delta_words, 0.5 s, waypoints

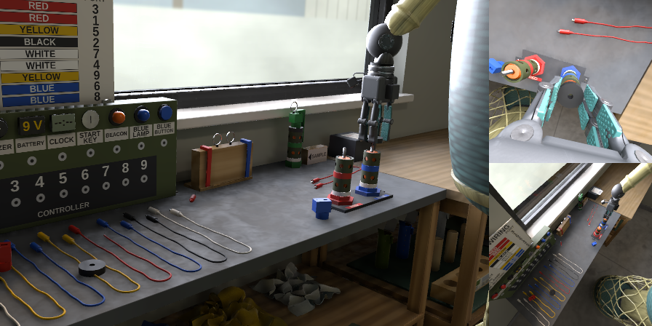R 344 256 1380, 0 100 0, 73 0 68, 42. Base. Camera 423, 1 24 97, 100 -5 0

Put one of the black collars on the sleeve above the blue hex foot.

R left 2 down 4 away 1 tipaway 0 close 9 B500500500
